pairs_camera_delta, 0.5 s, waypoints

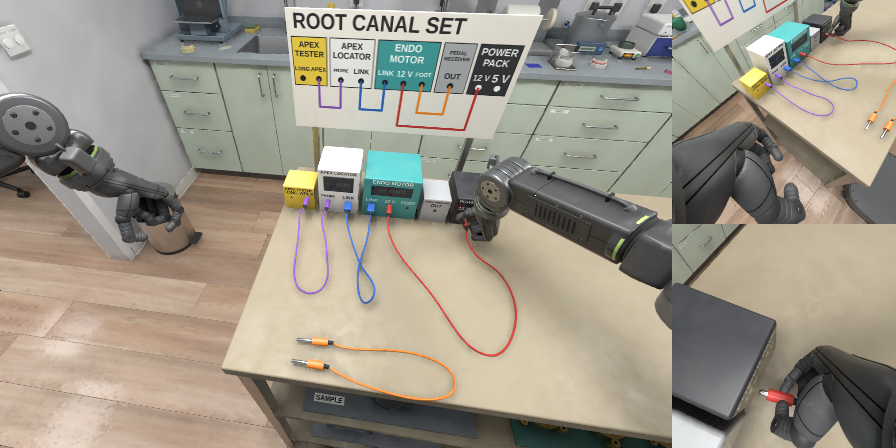R 301 2 713, -44 20 87, 80 53 28, 3, tips 12 27 90, 16 46 92, 5 38 52, -9 36 47, -18 35 43. L -279 21 472, 12 95 30, -47 32 -82, 18, tips 14 -18 91, 14 -61 91, 5 -36 62, -8 -33 55, -18 -33 50. Base. Head 8 46. Camera 545, 0 -69 -72

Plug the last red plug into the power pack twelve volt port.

R: position x=+1 y=-6 z=+6 rotation rx=-1.4 ry=+1.5 rz=+1.6 grip=-2 thumb thumb_x=+1 thumb_y=+6 thumb_z=-2 index index_x=+1 index_y=-6 index_z=-3 middle middle_x=+0 middle_y=+0 middle_z=+0 ring ring_x=+0 ring_y=+0 ring_z=+0 little little_x=+0 little_y=+0 little_z=+0 | L: position x=+0 y=+0 z=+0 grip=+1 thumb thumb_x=-1 thumb_y=+0 thumb_z=+0 index index_x=+0 index_y=+0 index_z=+0 middle middle_x=+0 middle_y=+0 middle_z=+0 ring ring_x=+0 ring_y=+0 ring_z=+0 little little_x=+0 little_y=+0 little_z=+0 | head pan=-0.1 tilt=+0.0
